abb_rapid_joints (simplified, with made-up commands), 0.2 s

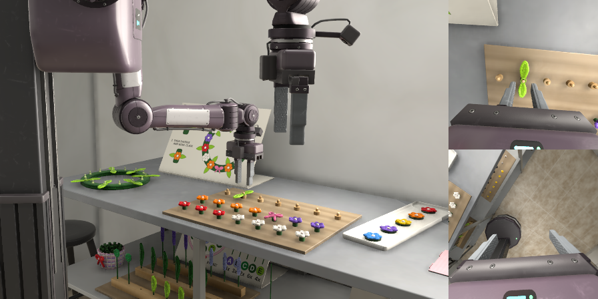R joints -30 120 23 122 -67 16 139, 393 -328 331, 0 0 -100, 0 -100 0, 110. L joints 0 0 24 90 11 -91 13, 417 393 67, 0 0 -100, 74 -67 0, 32. Torso joints 850. Base. Camera 236 -1038 434, 8 98 -18, 100 -8 1
T_ROB_R: MoveAbsJ [-30.5,120.0,22.9,122.3,-66.7,15.6,139.3], v10, fine, tool0;
T_ROB_R: g_MoveTo 110.0;
T_ROB_L: MoveAbsJ [0.5,0.4,23.6,90.4,11.5,-90.7,12.7], v10, fine, tool0;
T_ROB_L: g_MoveTo 32.2;
Set_torso [849.6];
Set_base [0.0,0.0,0.0];

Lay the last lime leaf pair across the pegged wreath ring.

T_ROB_L: MoveAbsJ [1.1,-0.1,24.7,87.9,10.8,-88.9,11.8], v80, fine, tool0;
